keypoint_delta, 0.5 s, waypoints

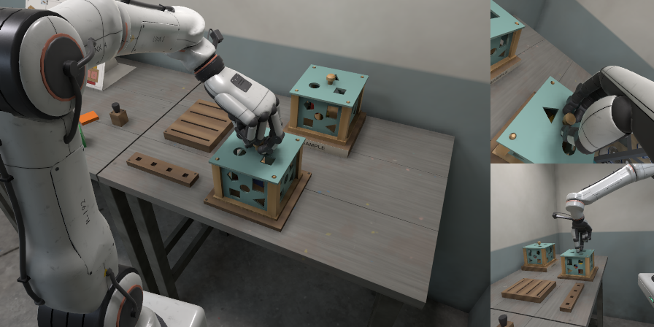R 7 555 693, 5 100 1, 92 -4 -40, 17, tips 21 49 175, 34 90 178, 8 86 177, -15 61 80, -31 59 72. Base. Camera 711, -2 67 75, 100 3 0

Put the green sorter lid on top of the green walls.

R481425487449501494539501506t500477501i499518499m501522501r501498507l500496509 B500500500
